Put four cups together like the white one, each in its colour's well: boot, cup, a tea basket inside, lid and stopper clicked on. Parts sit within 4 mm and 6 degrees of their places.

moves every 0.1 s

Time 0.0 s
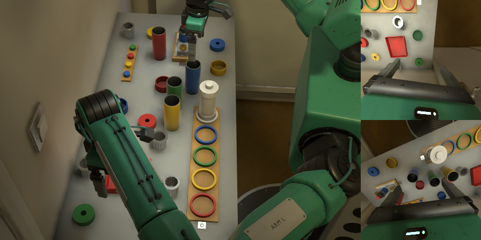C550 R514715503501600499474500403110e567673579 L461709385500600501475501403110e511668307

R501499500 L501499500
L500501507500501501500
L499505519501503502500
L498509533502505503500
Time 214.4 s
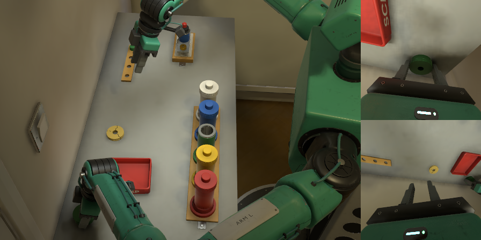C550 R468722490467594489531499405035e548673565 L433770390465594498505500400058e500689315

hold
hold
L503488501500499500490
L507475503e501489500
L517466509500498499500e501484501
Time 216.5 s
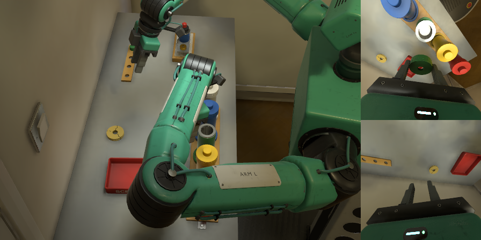C550 R468723490467594489531499405035e548673565 L506726431487599494548501412058e493660343

L543494524502493497500e495489535
L534503519501494497500e495495530
L524510513501496498500
L512511506
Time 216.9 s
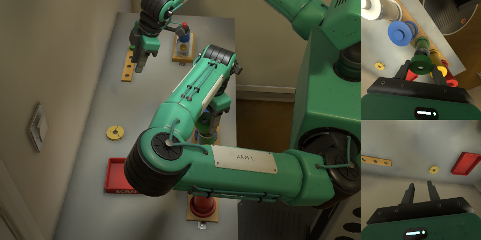C550 R468723490467594489531499405035e548673565 L519728439491599495554501416058e491657356

L504508501
L501504499
hold
L501499499500500500500
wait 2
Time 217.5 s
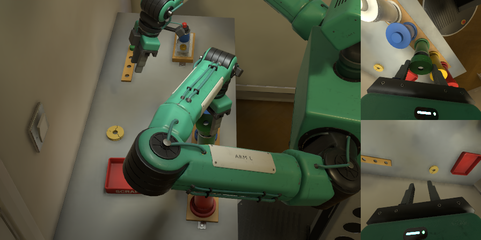C550 R468722490467594489531499405035e548673565 L519730439491599495554501416058e490658357

hold
L500499499
hold
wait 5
L501505499500500499500
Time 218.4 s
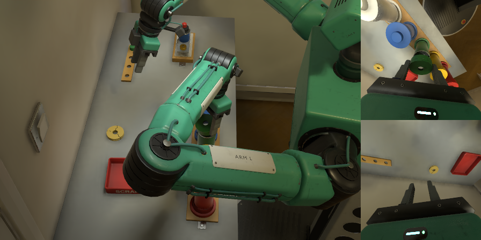C550 R468722490467594489531499405035e548673565 L519730439491599495554501416058e490658357

L501511499
L501510499
L502506500
L503504500
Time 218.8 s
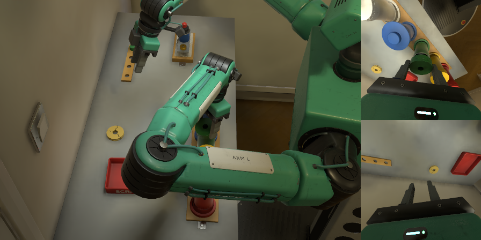C550 R468723490467594489531499405035e548673565 L519734439492600495554500416058e489661358

L503503501500499501500
L503503501497499505500
L503503500494500509500
L502502501492501513500
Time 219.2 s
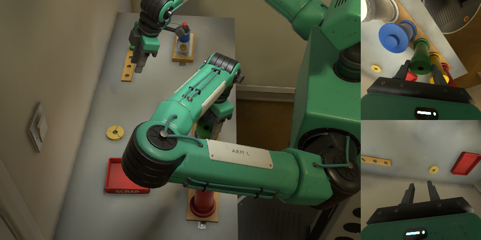C550 R468723490467594489531499405035e548673565 L520736439485598490555500416058e490658364

L501502500491500514500
L501503500494500509500
L502504500
L501503499
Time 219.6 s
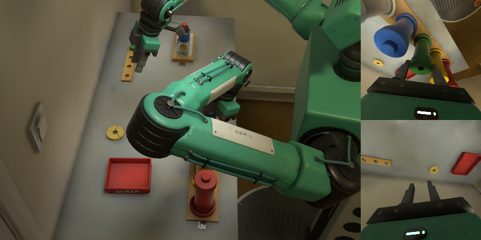C550 R468722490467594489531499405035e548673565 L520737440472594482555500416058e491654375

hold
L501501499
hold
L501502499
L500506499
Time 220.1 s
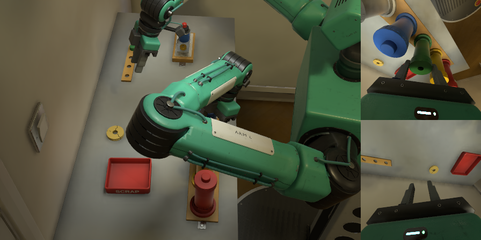C550 R468722490467594489531499405035e548673565 L520738440472594482555500416058e491654375

L500510498
L499513498
L499514498
L499513498
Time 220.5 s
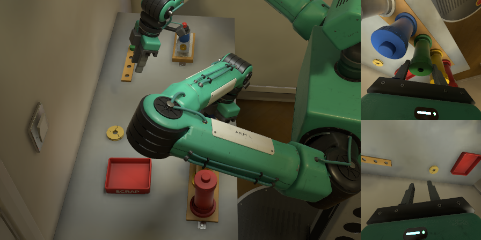C550 R468722490467594489531499405035e548673565 L520739440471594482555500416059e491655376

L500510498
L500503499
L501498499e501497497
L501496499
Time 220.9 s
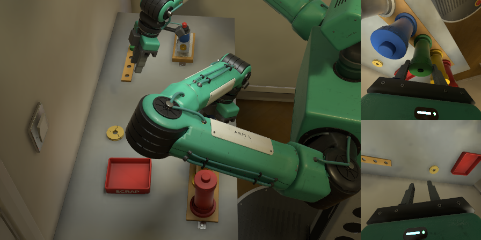C550 R468723490468594489531499405035e548673565 L520739440472594482555500416058e491655375

hold
hold
hold
L501499500500500500513
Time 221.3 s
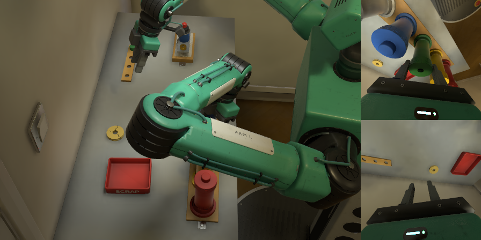C550 R468722490467594489531499405035e548673565 L520739440473594482555500416058e491654375

hold
hold
hold
hold
hold
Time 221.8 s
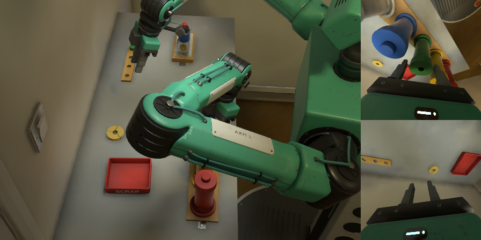C550 R468722490467594489531499405035e548673565 L520738440473594482555500416071e491654375

R500493508500501500500 L500487498
R498487518500503500500 L498475496
R497492532500506500500 L490467488500501500500
R495503543500509500509 L480466478500502500500
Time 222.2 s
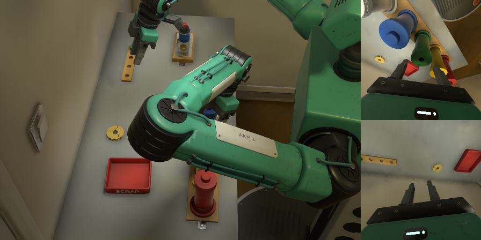C550 R467719496467594490527499404035e551672568 L519731439473594482554500416071e493650368

R493512548500510500500 L471472470500503500500
R493516548501509500500 L467480466500503500500
R493518547501509500500e514509512 L466485464500503501500
R494518547501509501500e514508511 L466488463500503501500
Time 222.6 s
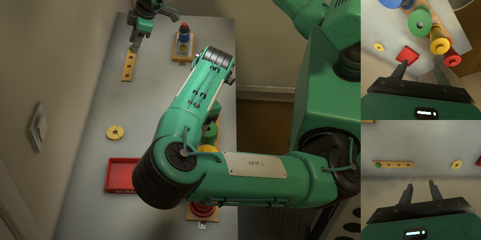C550 R463726520466594496512499401044e558677575 L504720423472595484550500413071e497651344

R495519547500509501500 L465490463500504500500
R495521547500509500500 L465491464500504500500
R494521546500509500500 L464493463500503501500e516516459
R494522545500509500500 L464494463499503501500e517514462
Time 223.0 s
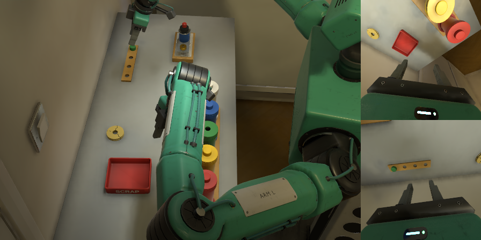C550 R460736541466594500498499400044e564682579 L488716407471595486545501411071e504658322

R495523545501509500500 L465495463500504501500e518515466
R495526544501508500500 L464496463500504501500
R495528541501508500500 L464496463500503500500
R495529538500508501500 L464498464500503500500
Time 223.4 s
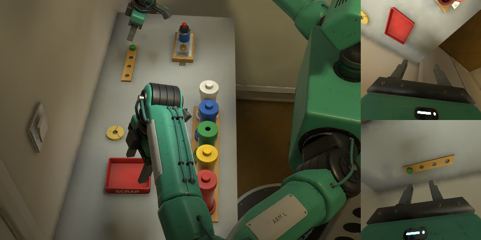C550 R458748560466594505485500401044e566688581 L472714390470595487540501408071e512666307

R497527528500506501500 L464499464499504501500
R499524517 L465501463499504501500e512512484
R500516507501501500500 L465505463500503501500e511511486
R500509501 L467508466500503501500e508512489
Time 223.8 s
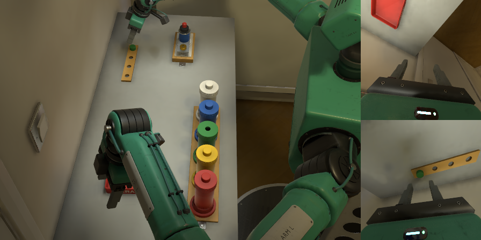C550 R457758569466594507480500402044e566692581 L458715376469594489536500407071e518672299

R500504499 L476514475e504511493
L486515485500501500500e502507496
L495509494e500503499
L500502499e498502501
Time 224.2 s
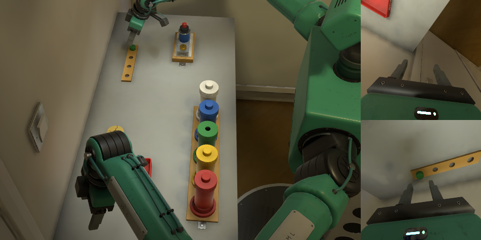C550 R456760569466594508480501402044e565693581 L448721366469594489533500406071e520675296

hold
hold
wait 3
L502499501
hold
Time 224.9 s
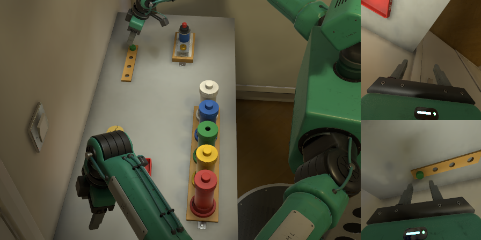C550 R456759569466594508480501402044e565693581 L448721366469594489533500406071e520676296

hold
hold
R502509500
R502519500499501500500
R501520500
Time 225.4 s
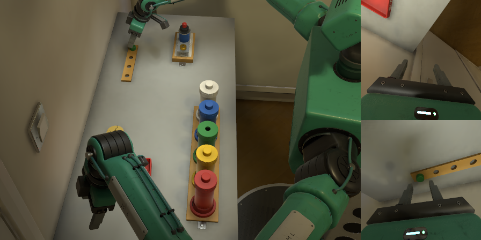C550 R457764569467594507479500402044e565695581 L448721366469594489533500406071e520676296

R501515500
R501509500
R502505500500500500471e497499499
R501502499
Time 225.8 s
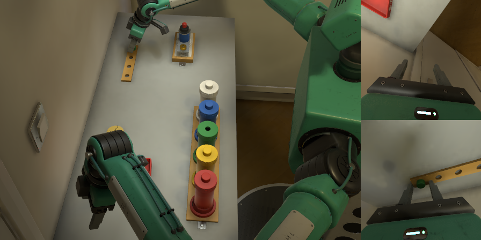C550 R457769569467594507479500402043e565696581 L448721366469594489533500406071e520676296

R501500499
hold
hold
R501499500500500501492
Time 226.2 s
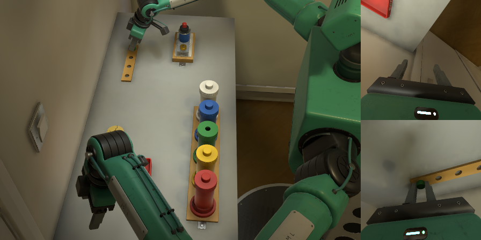C550 R457769569466594507479500402022e564696581 L448721366469594489533500406071e520676296

hold
hold
R502487498
R504474494
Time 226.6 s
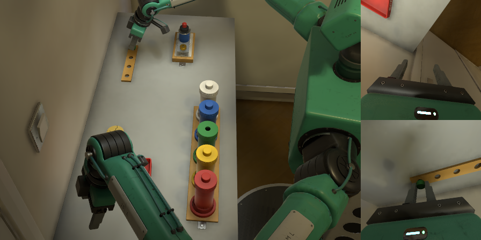C550 R457766568466594507479500402022e565695581 L448721366469594489533500406071e520676296

R510465481
R516465468500499500500
R520469460500498500500
R522474457
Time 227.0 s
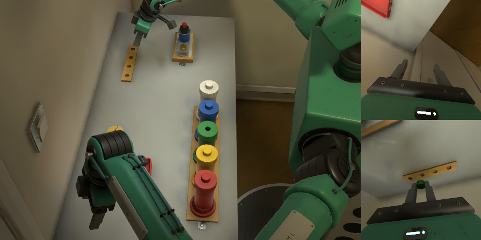C550 R463753556465594507480500402022e569689583 L448721366469594489533500406071e520676296

R523477455500499500500
R523480454
R523482454499498499500e496489497
R524483453e493487495
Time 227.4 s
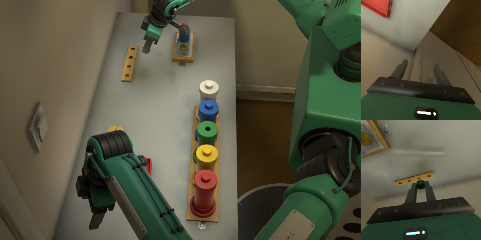C550 R474743534465594506482499402022e570685583 L448721366469594489533500406071e520675296

R524484452500498500500
R524485452500498500500
R524486452
R524487452500499500500
